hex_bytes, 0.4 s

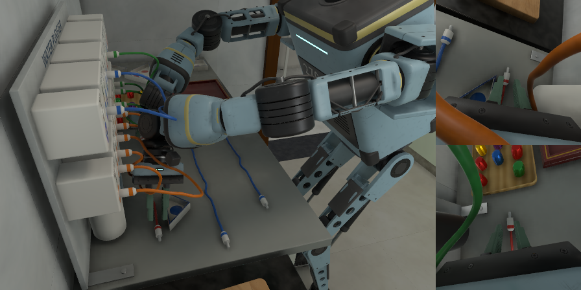R -235 574 915, -34 83 44, 91 17 39, 25. L -131 563 544, 0 82 -57, -95 -18 -26, 21. Base. Camera 1409, 1 56 83, 100 -1 0

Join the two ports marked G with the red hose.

7CF8178CF800800800C5A7E57E48C87FC80D811CEE800800800
